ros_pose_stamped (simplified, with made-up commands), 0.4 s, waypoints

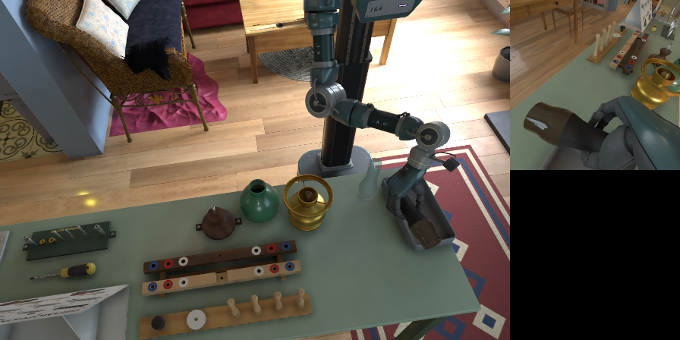R 579 -15 134, 37 25 -89, 20 -96 -19, 34, tips 15 20 124, 24 70 125, 6 69 125, -10 43 55, -22 42 51. Base. Camera 1056 -426 1067, -59 0 -81, 10 99 -8
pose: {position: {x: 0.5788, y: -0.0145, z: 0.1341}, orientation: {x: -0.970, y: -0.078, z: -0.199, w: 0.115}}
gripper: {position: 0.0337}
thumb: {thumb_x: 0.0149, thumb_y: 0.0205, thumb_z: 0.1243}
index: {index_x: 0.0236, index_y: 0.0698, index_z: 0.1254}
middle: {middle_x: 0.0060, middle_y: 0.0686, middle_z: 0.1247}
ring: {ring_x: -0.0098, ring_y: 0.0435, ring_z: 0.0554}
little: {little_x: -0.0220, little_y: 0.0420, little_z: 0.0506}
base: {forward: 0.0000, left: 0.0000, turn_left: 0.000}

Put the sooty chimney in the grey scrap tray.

pose: {position: {x: 0.5203, y: 0.0500, z: 0.1144}, orientation: {x: -0.972, y: -0.018, z: -0.204, w: 0.112}}
gripper: {position: 0.0195}
thumb: {thumb_x: 0.0160, thumb_y: 0.0377, thumb_z: 0.1206}
index: {index_x: 0.0226, index_y: 0.0601, index_z: 0.1232}
middle: {middle_x: 0.0060, middle_y: 0.0617, middle_z: 0.1222}
ring: {ring_x: -0.0099, ring_y: 0.0429, ring_z: 0.0556}
little: {little_x: -0.0217, little_y: 0.0420, little_z: 0.0506}
base: {forward: -0.0004, left: -0.0007, turn_left: 0.000}
